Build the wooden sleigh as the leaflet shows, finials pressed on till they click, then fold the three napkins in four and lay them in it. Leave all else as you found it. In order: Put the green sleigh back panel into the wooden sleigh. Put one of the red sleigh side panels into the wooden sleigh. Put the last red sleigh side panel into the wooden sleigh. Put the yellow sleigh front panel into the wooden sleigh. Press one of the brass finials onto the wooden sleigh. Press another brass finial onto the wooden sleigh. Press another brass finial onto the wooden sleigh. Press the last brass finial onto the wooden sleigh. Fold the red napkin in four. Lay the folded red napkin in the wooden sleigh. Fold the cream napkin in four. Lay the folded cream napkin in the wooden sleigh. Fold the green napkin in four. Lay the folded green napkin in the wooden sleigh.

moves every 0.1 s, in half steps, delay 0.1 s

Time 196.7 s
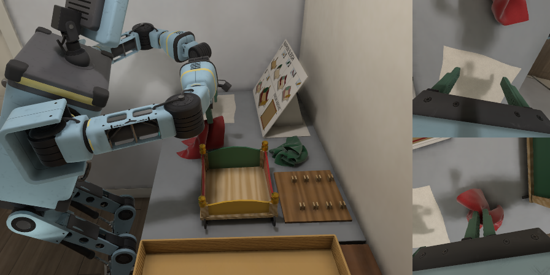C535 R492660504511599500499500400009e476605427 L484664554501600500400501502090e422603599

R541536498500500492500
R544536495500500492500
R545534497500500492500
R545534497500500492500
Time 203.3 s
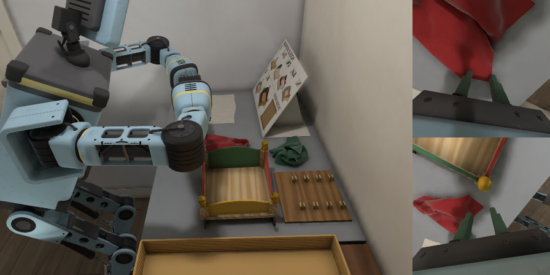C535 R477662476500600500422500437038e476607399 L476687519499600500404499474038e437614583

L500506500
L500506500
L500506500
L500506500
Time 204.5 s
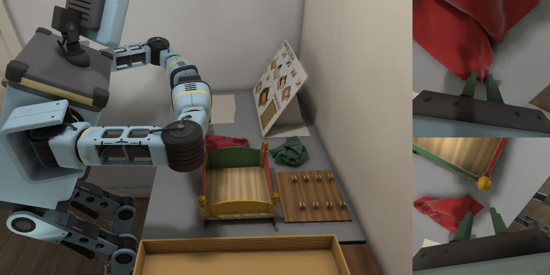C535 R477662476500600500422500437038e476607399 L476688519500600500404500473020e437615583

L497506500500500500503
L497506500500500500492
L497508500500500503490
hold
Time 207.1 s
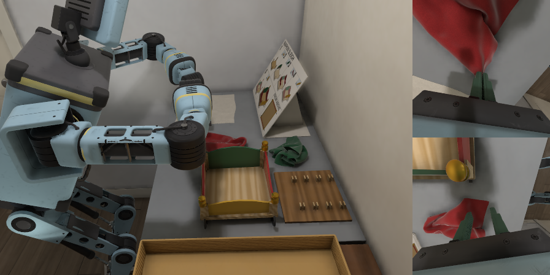C535 R476669482500600500401500484038e477611405 L475683530499600500401499485002e431611591

R500516506500536500500 L499494533500516500500
R500516506500536500500 L499494530500514500500
R502516507500532500500 L499494527500514500500
R500512506500526500500 L499496521500512500500
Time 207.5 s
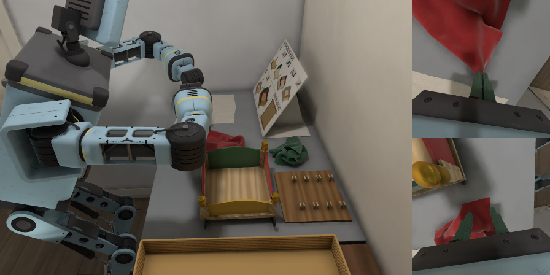C535 R476672483499600500401499511038e477613406 L475682536499600500400499496002e427610595

R499508504501518499500 L499496516500508500500
hold
R500502500500502500500
hold
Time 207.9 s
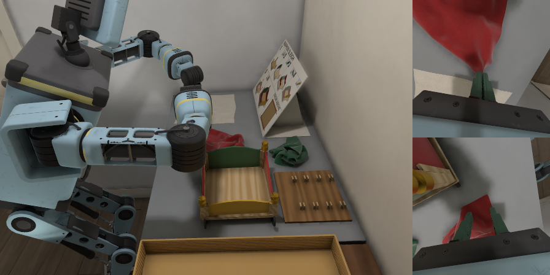C535 R476674484500600501402500522038e477614406 L474681539499600500400499501002e426610596

L501500501
hold
R500506500500494500500
R500516500500488500500
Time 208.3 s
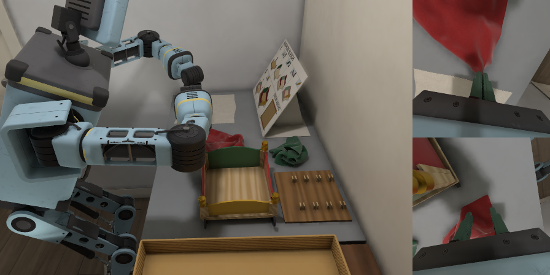C535 R476674484500600500402500521038e477615406 L475681539499600500400499501002e426610596

R499528499500482500500
R497534497500478500500
R497540497500478500500
R499540499500482500500
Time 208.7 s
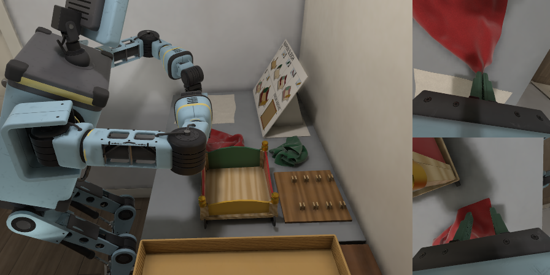C535 R476681484500600500400500506038e476618406 L475681539499600500400499501002e426610596

R500532500500490500500
R500524500
hold
hold
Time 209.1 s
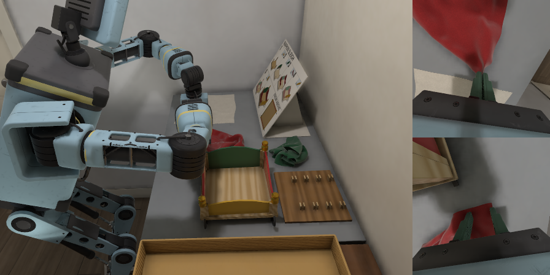C535 R476687484500600500400500502038e476621407 L475681539499600500400499501002e426610596

hold
R500502500
R500504500
R500506500
R500506500
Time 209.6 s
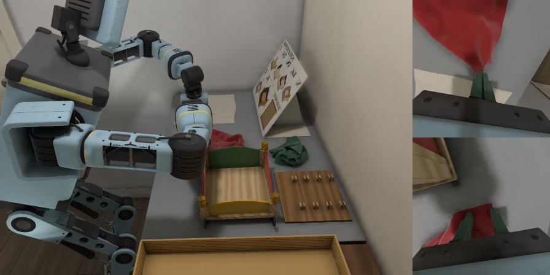C535 R476687484500600500400500502038e476621407 L475681539499600500400499501002e426610596

R500508500
R500508500
R499506499
R499508499500500500497
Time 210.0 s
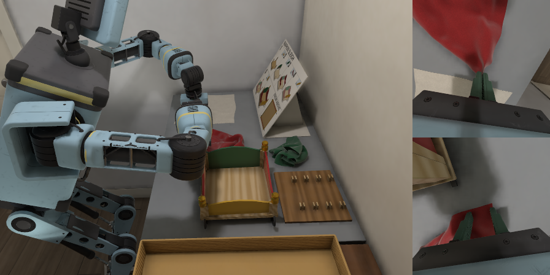C535 R476688484500600500400500502038e476622407 L475681539499600500400499501002e426610596

R499508499500500500490
R499506499500500500490
hold
R500506500499500501503
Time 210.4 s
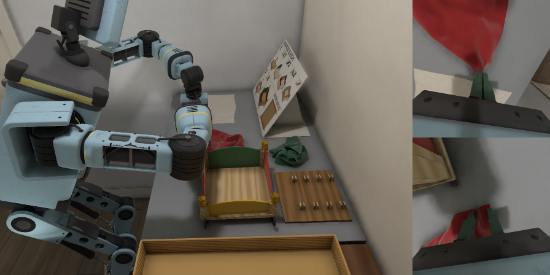C535 R475688484500600501400500502028e476622407 L475681539499600500400499501002e426610596

R500506500499500501492
hold
hold
R499506499500500500503
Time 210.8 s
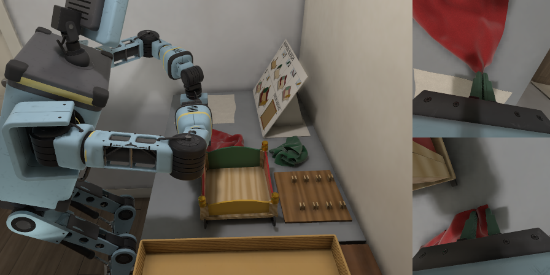C535 R476688484500600500400500502020e476622407 L475681539499600500400499501002e426610596

R499506499500500500493
R500506497500500500490
hold
hold
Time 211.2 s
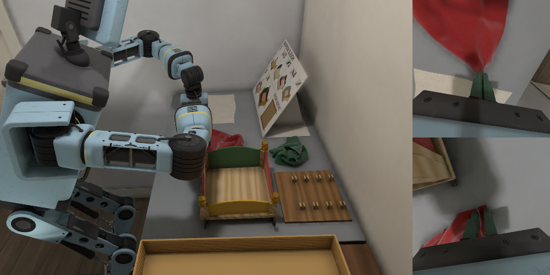C535 R476688484500600501400500501013e476622407 L475681539499600500400499501002e426610596

R499506499499500501495
hold
hold
hold
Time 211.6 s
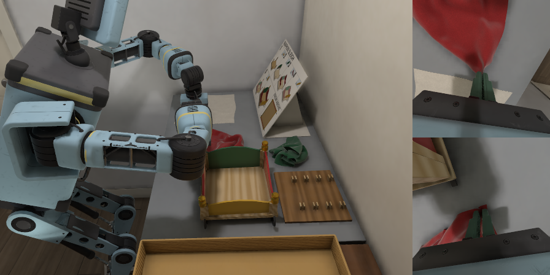C535 R476688484500600500400500501007e476622407 L475681539499600500400499501002e426610596

R499508499500500500495
R499506499
hold
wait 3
R500496497 L500492500e501488499
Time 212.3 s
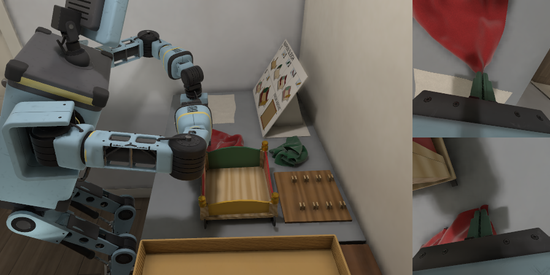C535 R476688484500600500400500501002e476622407 L475681539499600500400499501002e426610596

R499484496499500501500 L503480500
R500464494 L504464499
R501448496 L506456500
R504438496 L507448498
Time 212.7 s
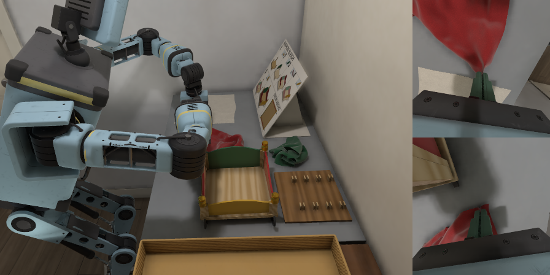C535 R476683483500600500400500501002e476618406 L475676539500600500400500501002e426606596

R504438493 L508446500
R504438493 L510444498
R504438496 L510444498
R507436496 L507444498e500470497
